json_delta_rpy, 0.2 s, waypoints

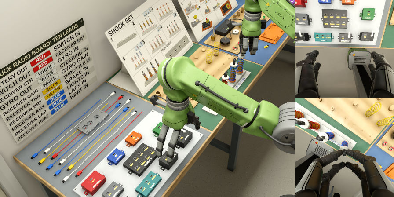R 507 -222 129, 0 0 -100, 56 -83 0, 6, tips 18 -12 146, 18 10 146, -18 8 146, -18 -6 146. L 471 311 152, 0 0 -100, 0 -100 0, 126, tips 18 74 147, 18 -74 147, -18 -74 147, -18 74 147. Base. Camera 117 815 910, 49 -54 -69, -79 -61 -8

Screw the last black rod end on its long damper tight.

{"right": {"position": {"x": 5.7, "y": -5.3, "z": -0.8}, "rotation": {"roll": 0.0, "pitch": 0.1, "yaw": 24.5}, "grip": 0.11, "thumb": {"thumb_x": 0.0, "thumb_y": -6.0, "thumb_z": 0.0}, "index": {"index_x": 0.0, "index_y": 6.0, "index_z": 0.0}, "middle": {"middle_x": 0.0, "middle_y": 6.0, "middle_z": 0.0}, "ring": {"ring_x": 0.0, "ring_y": -7.0, "ring_z": 0.0}}, "left": {"position": {"x": 0.1, "y": 0.4, "z": 0.1}}, "base": {"forward": -0.5, "left": 0.0, "turn_left": 0.0}}
